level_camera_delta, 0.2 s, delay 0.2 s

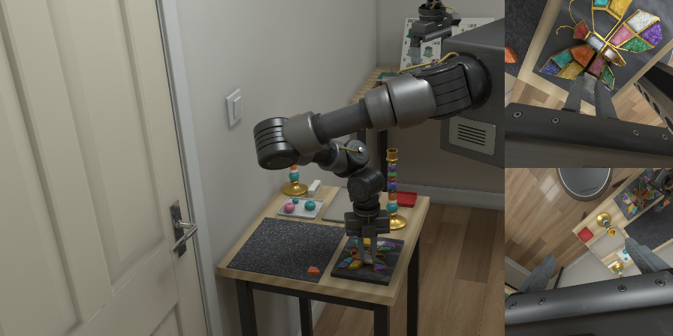R 433 505 1648, 0 100 0, -78 0 -63, 110. L 218 938 1413, 0 100 0, 100 0 -2, 20. Camera 989, -4 42 91, 100 9 0

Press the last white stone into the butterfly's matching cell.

R500500500500500500500 L504506493500511500494
